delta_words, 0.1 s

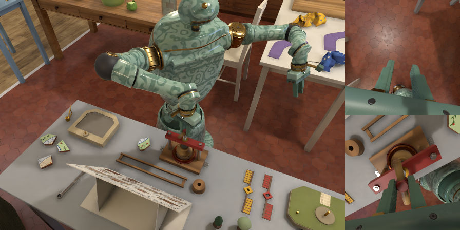R 47 818 665, -1 100 -1, -73 0 68, 21. L 589 806 887, 22 94 -27, -79 0 -62, 30. Base. Camera 1008, -1 73 68, 100 1 0

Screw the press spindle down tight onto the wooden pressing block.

R up 1 tipaway 0 open 40 L right 0
